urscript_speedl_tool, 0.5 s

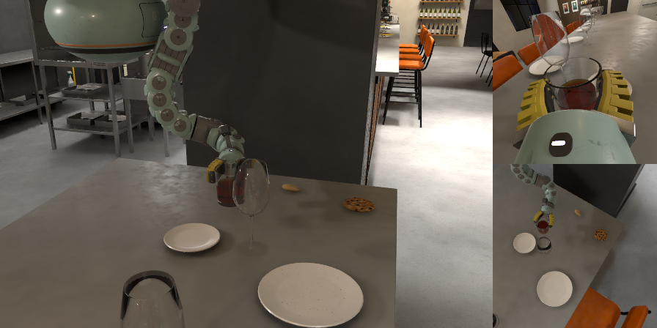R -42 440 1073, 0 8 -100, -100 0 0, 64. Camera 565, 0 35 93, 100 0 0

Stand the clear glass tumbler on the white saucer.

speedl(in_tool([-0.005, 0.123, 0.134, -0.07, 0.00, 0.01]), a=5)
rq_move(98)
